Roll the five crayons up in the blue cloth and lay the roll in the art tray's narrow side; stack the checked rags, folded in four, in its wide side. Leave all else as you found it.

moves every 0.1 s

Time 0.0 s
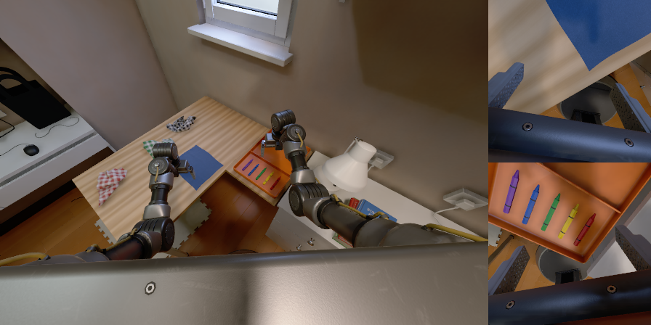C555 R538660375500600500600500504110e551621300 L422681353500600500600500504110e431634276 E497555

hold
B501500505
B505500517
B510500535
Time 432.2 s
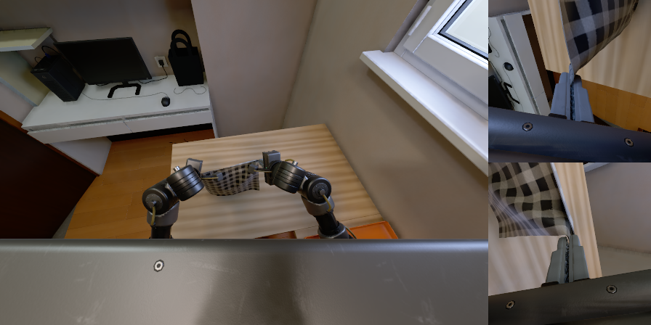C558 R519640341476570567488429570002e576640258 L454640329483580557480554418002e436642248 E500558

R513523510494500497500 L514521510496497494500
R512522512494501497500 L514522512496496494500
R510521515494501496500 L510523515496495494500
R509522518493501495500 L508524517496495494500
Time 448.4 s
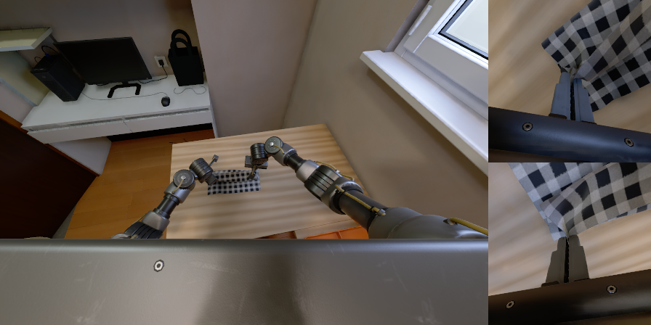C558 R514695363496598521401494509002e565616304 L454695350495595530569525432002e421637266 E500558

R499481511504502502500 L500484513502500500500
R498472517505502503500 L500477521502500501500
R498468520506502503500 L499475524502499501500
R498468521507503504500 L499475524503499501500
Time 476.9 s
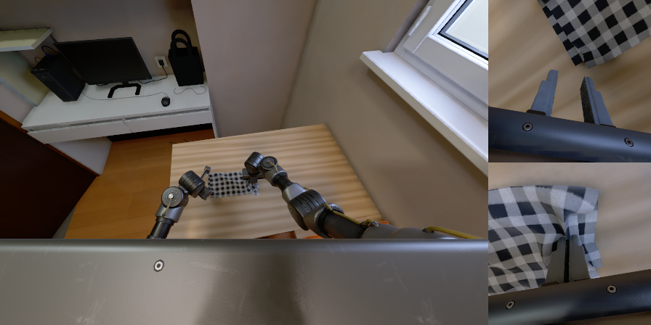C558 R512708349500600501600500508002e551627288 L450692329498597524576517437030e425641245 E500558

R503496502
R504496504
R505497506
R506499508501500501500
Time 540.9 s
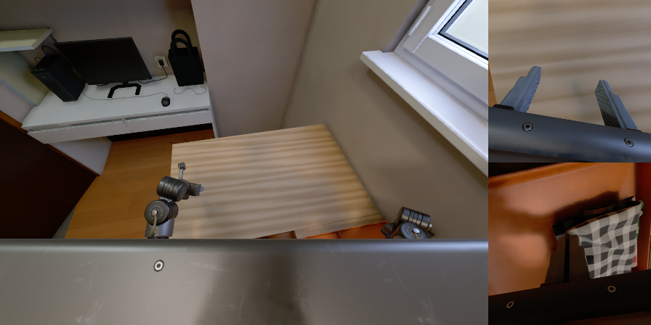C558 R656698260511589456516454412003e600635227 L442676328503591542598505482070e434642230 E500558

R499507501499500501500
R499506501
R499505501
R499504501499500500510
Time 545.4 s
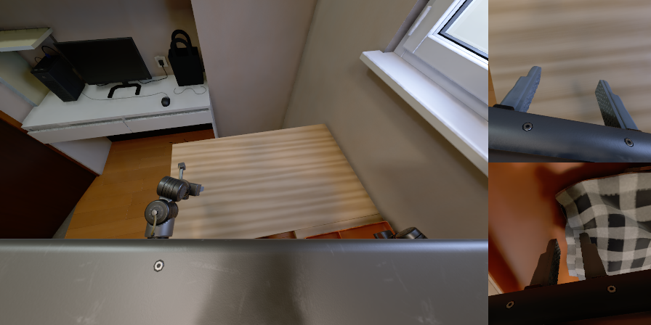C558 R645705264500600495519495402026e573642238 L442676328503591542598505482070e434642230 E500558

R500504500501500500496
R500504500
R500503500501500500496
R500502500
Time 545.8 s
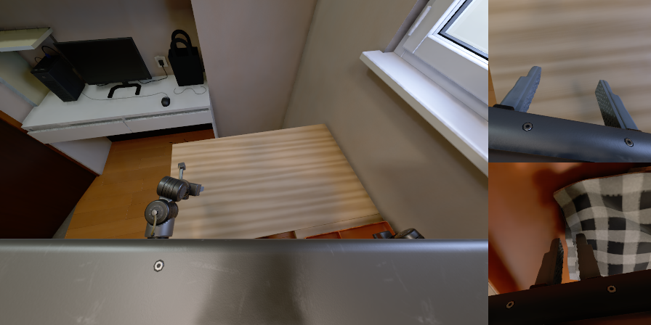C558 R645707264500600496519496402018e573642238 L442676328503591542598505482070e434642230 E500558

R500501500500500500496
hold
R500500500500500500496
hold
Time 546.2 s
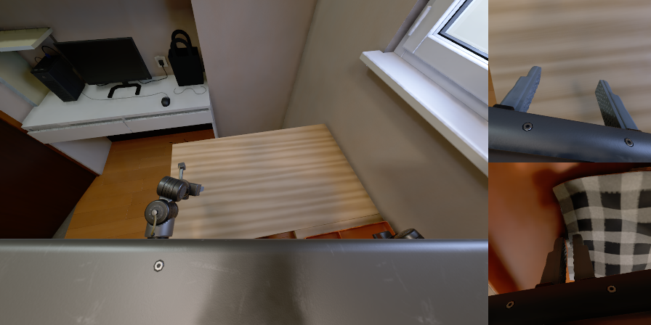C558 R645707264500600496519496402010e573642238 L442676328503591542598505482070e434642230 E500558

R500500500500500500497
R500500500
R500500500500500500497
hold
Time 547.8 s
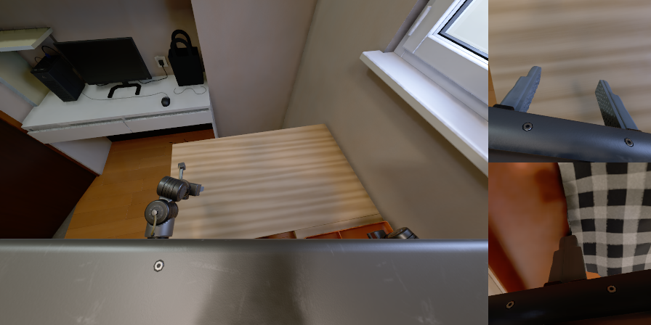C558 R638706265500600496519496402000e568642236 L442676328503591542598505482070e435642230 E500558

R499504499499500500500
R500503500
R500502500
R500502500
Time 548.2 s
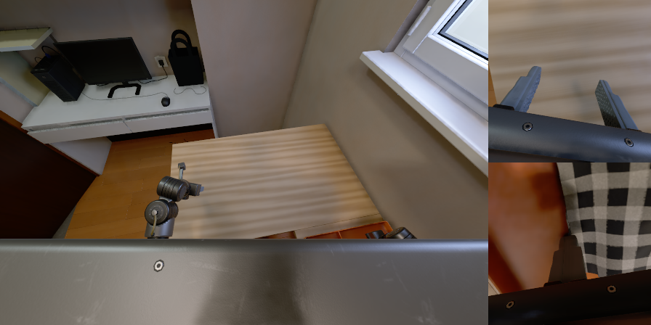C558 R638708265500600495519495402000e568642235 L442676328503591542598505482070e435642230 E500558

hold
R500502501
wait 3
R500501501
R500501503
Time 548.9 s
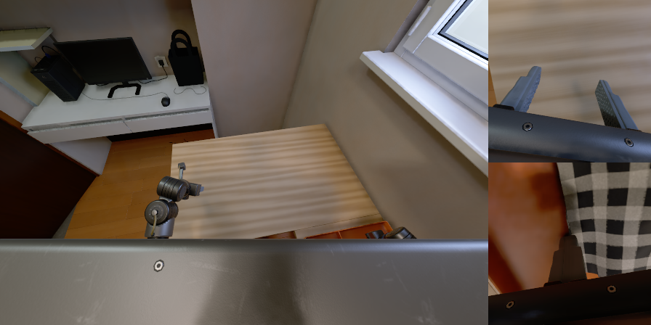C558 R638708265500600495518495402000e568642235 L442676328503591542598505482070e435642230 E500558

R499501504
R499501505
R499501506
R498501507
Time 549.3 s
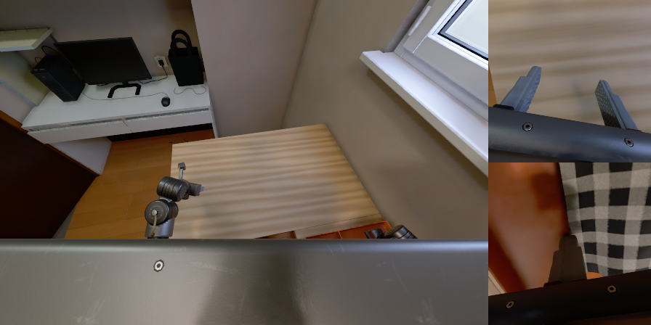C558 R638708267500600495518495402000e569642236 L442676328503591542598505482070e435642230 E500558

R498501508
R498501509
R498501509
R498501508
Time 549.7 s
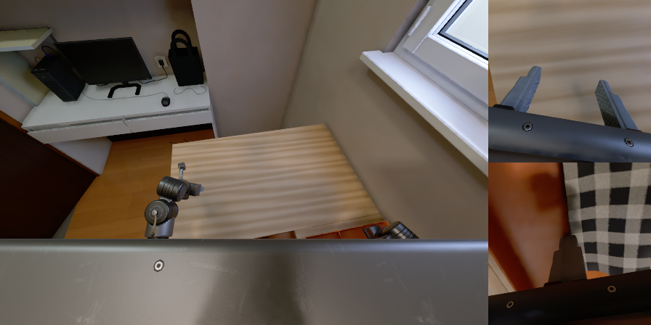C558 R637708270500600495518495402000e569642236 L442676328503591542598505482070e435642230 E500558

R498501508
R498501507
R498501506
R499501505
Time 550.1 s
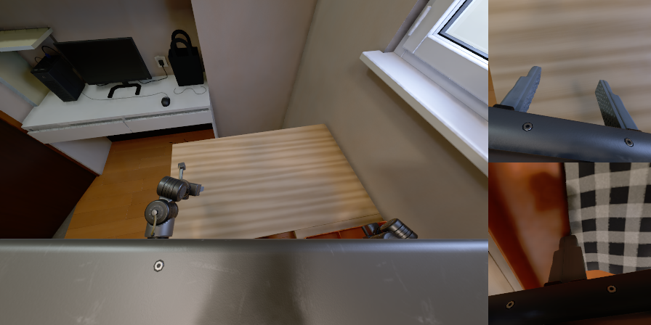C558 R637708272500600495518495402000e570642237 L442676328503591542598505482070e435642230 E500558

R499501503
R499501502
hold
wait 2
R500499500500500500506
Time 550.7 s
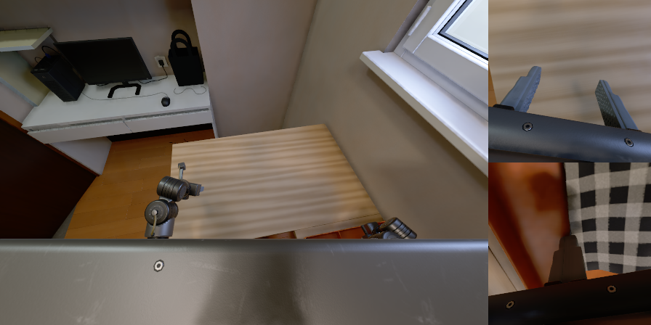C558 R636708273500600495518495402000e570642237 L442676328503591542598505482070e435642230 E500558

R500497500501500500508
R500494499
R501492499501500500515
R503491496501500500500
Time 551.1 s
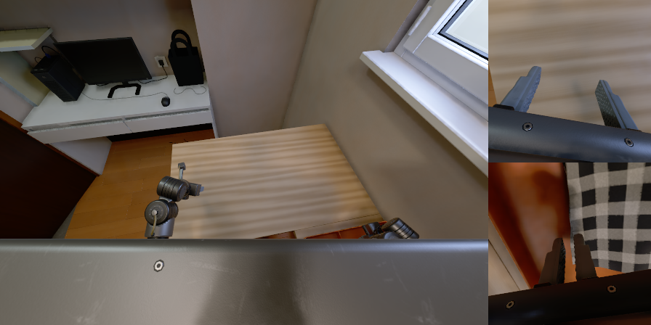C558 R636706273500600496518496402013e569642237 L442676328503591542598505482070e434642230 E500558

R506491494502500500516
R507492492
R508494491501500501500
R507498492
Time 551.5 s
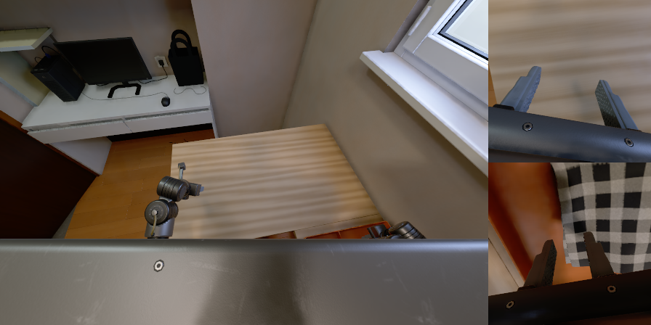C558 R639703270500600498518498402036e568642239 L442676328503591542598505482070e435642230 E500558

R507502494500501500500
R505505496
R504505497
R502505498500501500503
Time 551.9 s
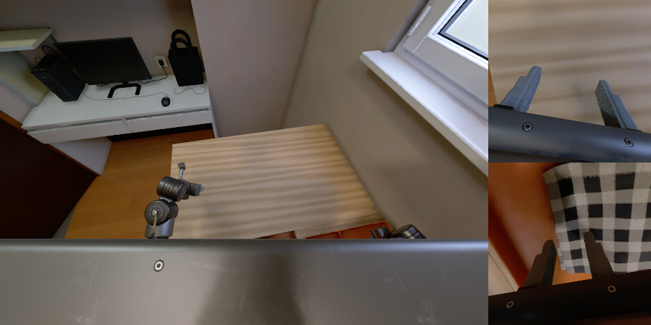C558 R641704268500600498518498402036e570642240 L442676328503591542598505482070e434642230 E500558

R500504499
R500503500
R500503500
R500503500
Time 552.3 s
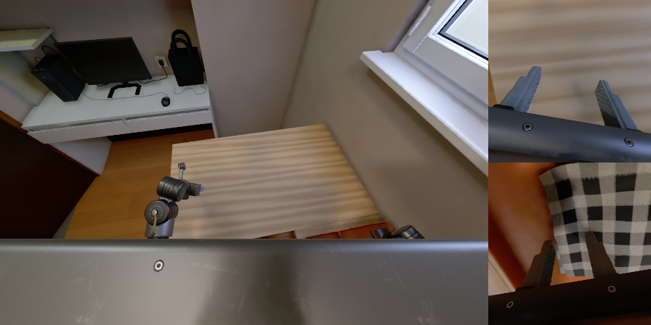C558 R642705268500600498517498401039e570642240 L442676328503591542598505482070e435642230 E500558

hold
hold
hold
R500501499499500500497
R500501498498501500496
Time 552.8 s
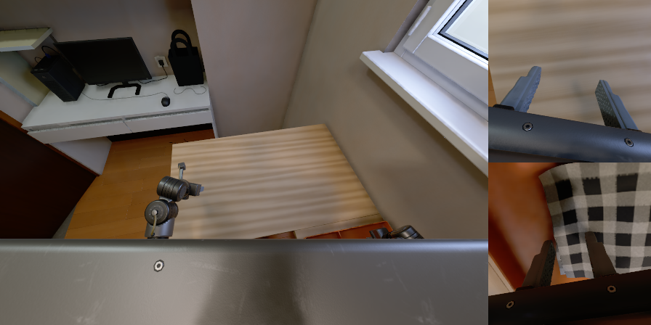C558 R641706268500600498517498401039e570642239 L442676328503591542598505482070e435642230 E500558

R500502498498501499500
R500502498498501499500
R500502499
R501502500
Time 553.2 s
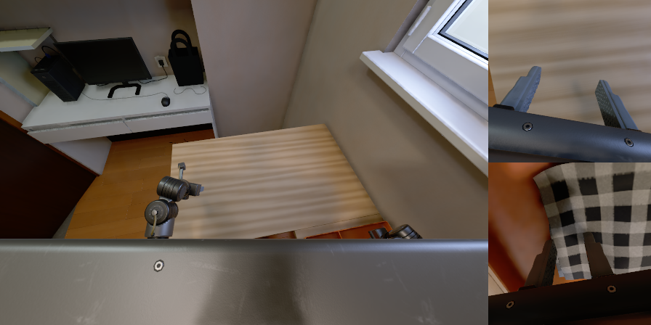C558 R641707267501600495515495401035e571642237 L442676328503591542598505482070e434642230 E500558

hold
R500502500
hold
hold
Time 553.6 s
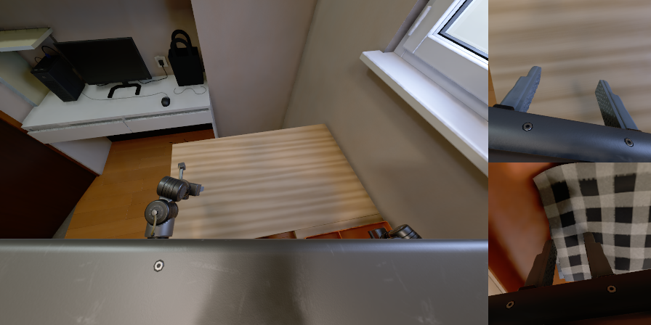C558 R642707267501600495515495401035e572642237 L442676328503591542598505482070e435642230 E500558

R500501500
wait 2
R500501500500500500497
hold
R500501499
hold
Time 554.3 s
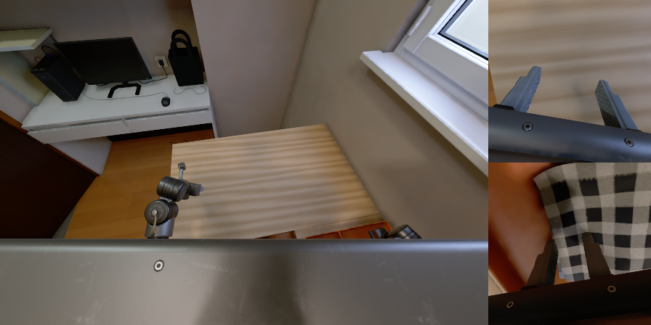C558 R642708267501600495515495401032e572642237 L442676328503591542598505482070e435642230 E500558

hold
R500501499
R500501499500500500497
R500501498
R500501498499500500497
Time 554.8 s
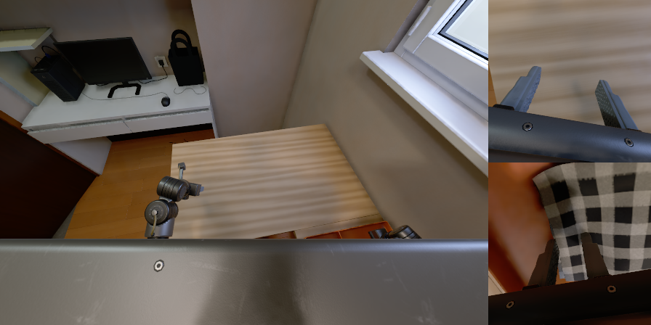C558 R642708267501600496515496401026e571642237 L442676328503591542598505482070e435642230 E500558

R501501498
R501501497500500500497
hold
R500501498500500500497
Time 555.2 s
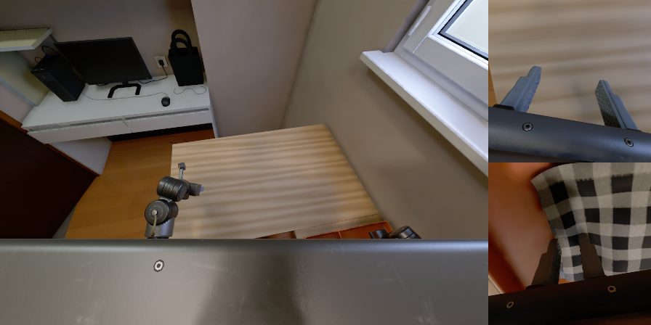C558 R642708266501600496515496401021e571642237 L442676328503591542598505482070e435642230 E500558

R500501497
R500501497499500500497
hold
hold
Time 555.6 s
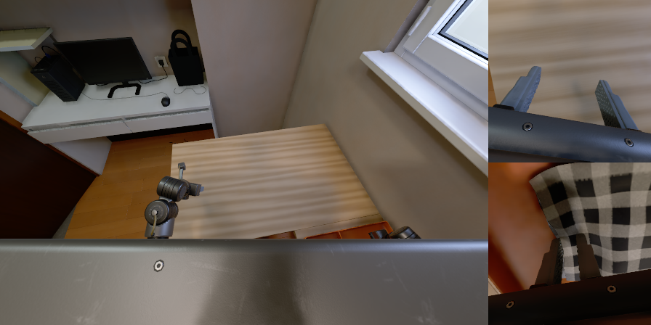C558 R642708265501600495515495401018e571642237 L442676328503591542598505482070e435642230 E500558

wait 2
R501501499500500500505
hold
R500501500
hold
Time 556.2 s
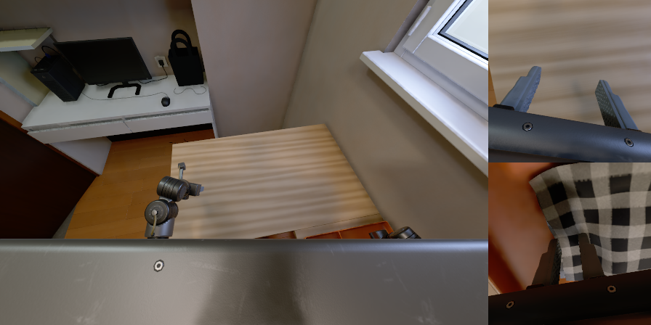C558 R642708265501600495516495401023e571642237 L442676328503591542598505482070e435642230 E500558

R500501501500500500503
R500501502
R499501503500500500503
R499501504
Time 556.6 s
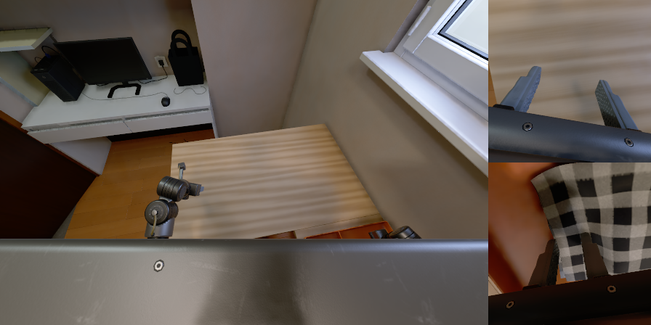C558 R642708266501600495516495401028e571642237 L442676328503591542598505482070e435642230 E500558

R499501503500500500503
R500501503
R500501503500500500504
R500501503
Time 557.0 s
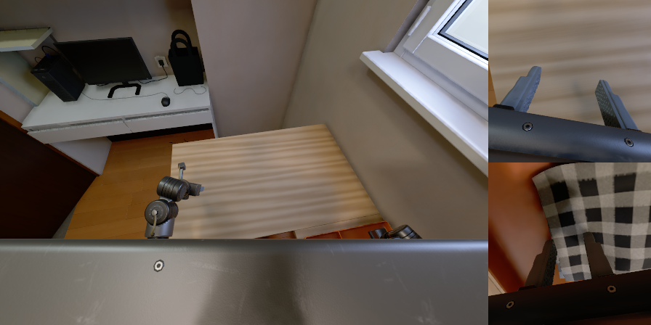C558 R642708267501600495515495401035e572642237 L442676328503591542598505482070e435642230 E500558

hold
R500502501501500501500
R500502501502500501500
hold
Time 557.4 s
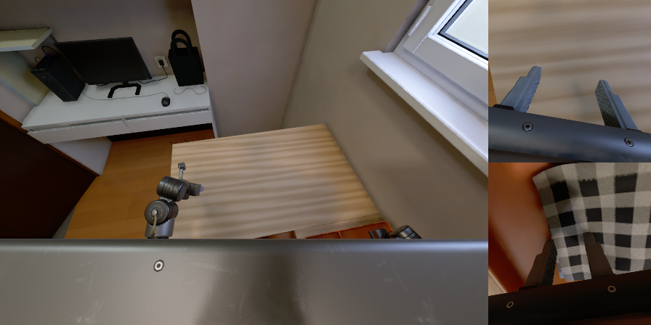C558 R642708267500600497515497401035e571642238 L442676328503591542598505482070e435642230 E500558

R500502501501500500500
R500502501501500500500
hold
R500502501501500500500
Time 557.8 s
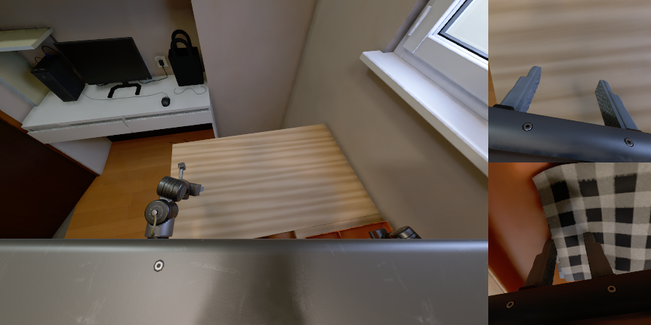C558 R642708267500600498515498401035e571642239 L442676328503591542598505482070e435642230 E500558

hold
hold
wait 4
R500502501501500500497
R500502500
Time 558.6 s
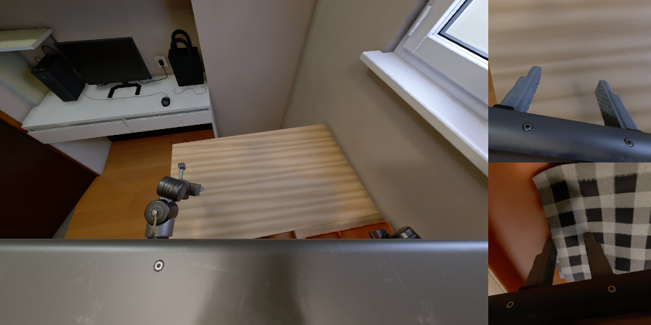C558 R642708267500600498515498401035e570642239 L442676328503591542598505482070e435642230 E500558

hold
hold
hold
R500502499
R500502498500500500497
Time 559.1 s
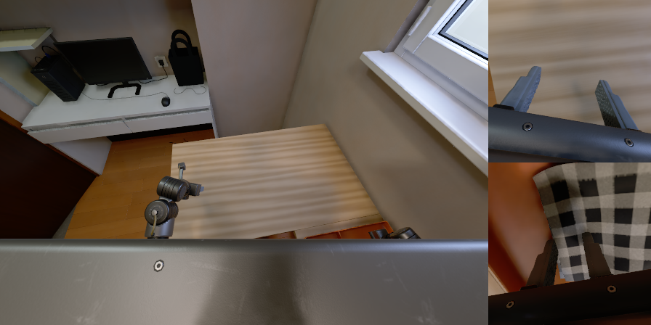C558 R642708267500600499515499401032e570642240 L442676328503591542598505482070e435642230 E500558

hold
R500502498499500500496
R500502498499500500497
R500502497500500501496
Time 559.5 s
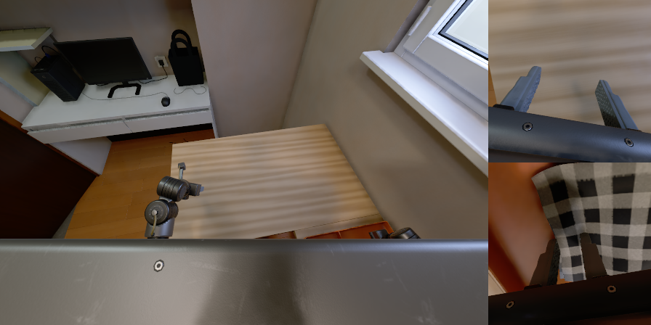C558 R642708267500600499516499401025e570642239 L442676328503591542598505482070e435642230 E500558

R500502497
hold
R500502499499500500500
R500502499499500500497
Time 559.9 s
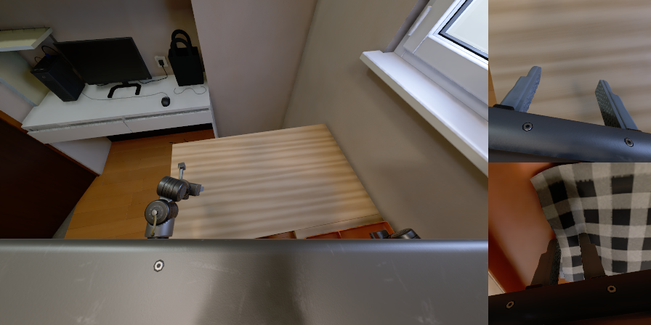C558 R642708266500600499515499401024e570642240 L442676328503591542598505482070e435642230 E500558

R500502498499500500496
hold
R500502498500500500503
hold
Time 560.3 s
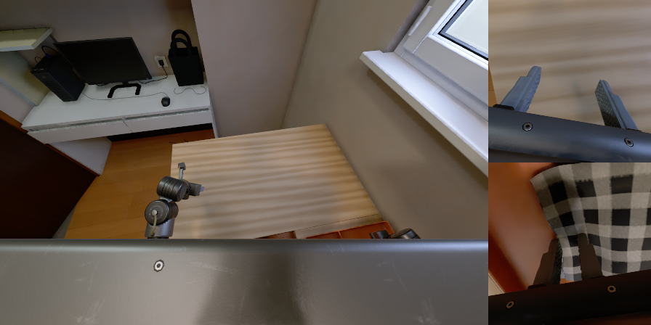C558 R642708266500600499516499401021e570642240 L442676328503591542598505482070e435642230 E500558

hold
hold
hold
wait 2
R499502500499500500503
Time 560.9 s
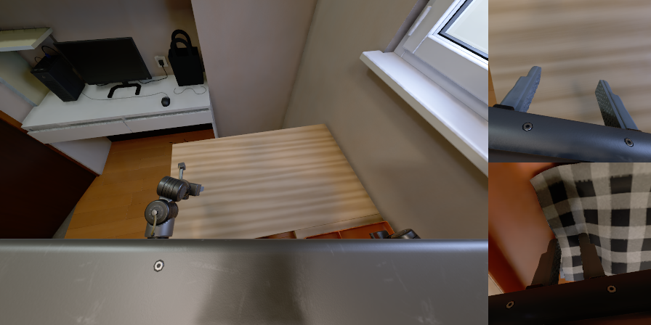C558 R642708266500600499516499401024e570642240 L442676328503591542598505482070e435642230 E500558

R499502501499500500505
R499502502
R499502503500500500504
R499502504
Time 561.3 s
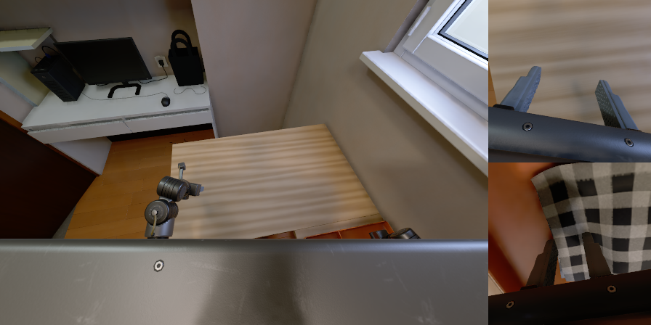C558 R642708266500600499515499401032e570642239 L442676328503591542598505482070e435642230 E500558

R499501504500500500503
hold
R500501502
hold
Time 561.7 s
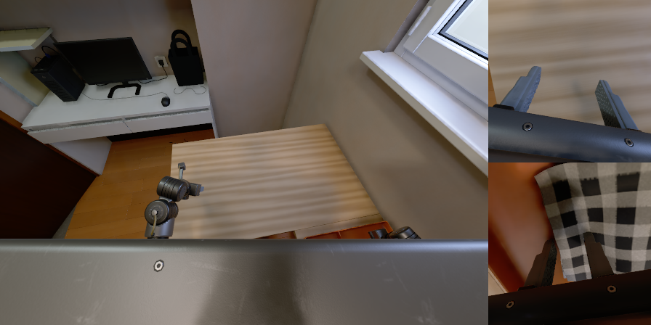C558 R641708267500600498515498401035e570642239 L442676328503591542598505482070e435642230 E500558

hold
R500501500501500500500
hold
R499501501501500501500
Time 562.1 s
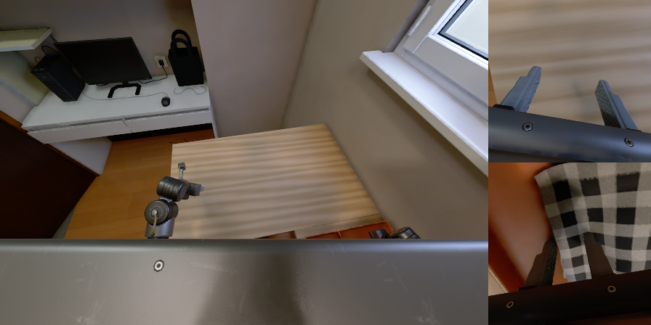C558 R642708267500600499515499401035e570642240 L442676328503591542598505482070e435642230 E500558

R500501501502500501500
R500501500
hold
R500502501501500500500
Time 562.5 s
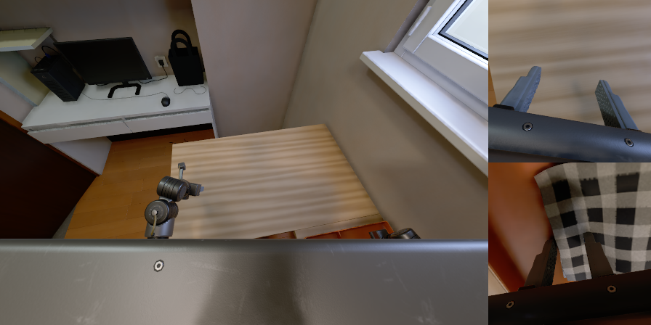C558 R642708267499600501515501401035e570642241 L442676328503591542598505482070e435642230 E500558

hold
hold
hold
R500500500500499500497
R500499500
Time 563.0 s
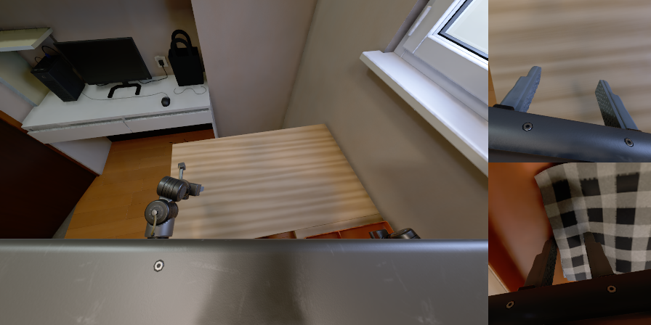C558 R642708267499600501516501401033e570642241 L442676328503591542598505482070e435642230 E500558

R500498500500499500500
R500496500500499500497
R500497499499499500490
R500499497
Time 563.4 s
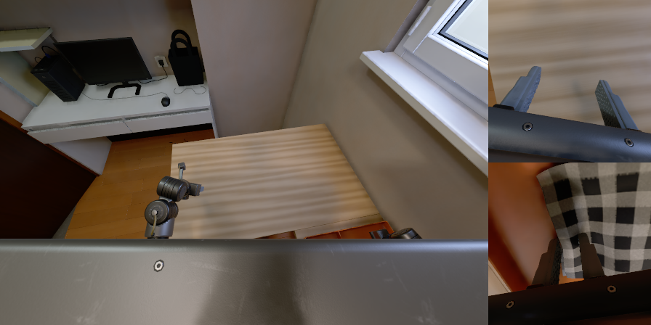C558 R641707267499600500517500401022e569642241 L442676328503591542598505482070e435642230 E500558

R501501497500500500510
R501501498
R500501499
R500502499
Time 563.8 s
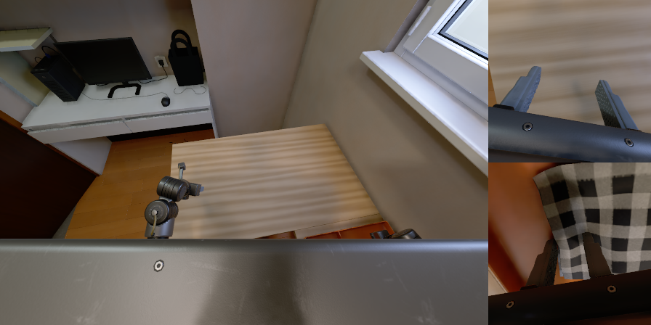C558 R642707266499600500517500401032e569642241 L442676328503591542598505482070e434642230 E500558

R500503500
R500503500
R500503500
hold
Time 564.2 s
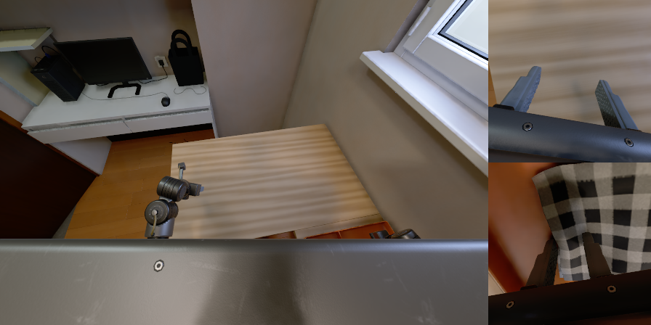C558 R642708266500600500517500401032e570642240 L442676328503591542598505482070e435642230 E500558

R500503500
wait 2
R500503500500500500497
R500503499
hold
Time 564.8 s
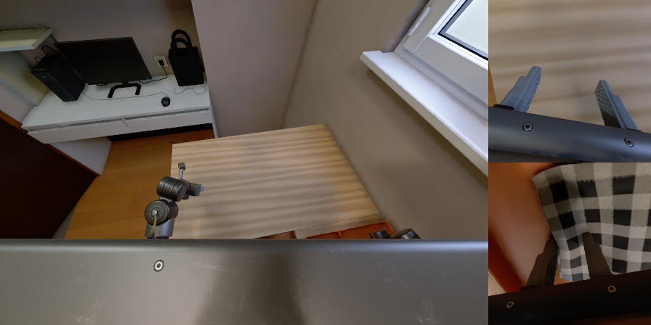C558 R642708266500600499517500401032e570642240 L442676328503591542598505482070e435642230 E500558

hold
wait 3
R500503499
R500503499501500500497
R500503498
